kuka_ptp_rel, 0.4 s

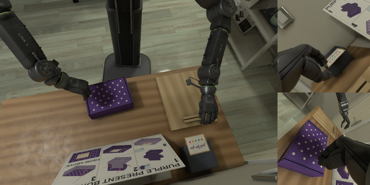R joints 106 32 -142 86 -11 32 77, 535 -133 943, 13 4 -99, -6 100 4, 0, tips 12 35 104, 18 42 105, 4 41 105, -10 42 102, -23 44 92. L joints 30 57 -46 84 5 -18 62, 628 376 911, 50 -1 -86, -86 2 -50, 22, tips 12 -22 104, 18 -57 105, 4 -56 105, -11 -57 102, -23 -58 92. Torso joints 788. Base. Camera 839 91 1636, -41 1 -91, -2 100 2

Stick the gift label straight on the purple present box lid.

R: GRIP(0.2)
L: PTP_REL {A1 -11.00, A2 -22.07, A3 30.43, A4 -12.46, A5 -24.74, A6 20.15, A7 -4.97}
L: GRIP(21.8)
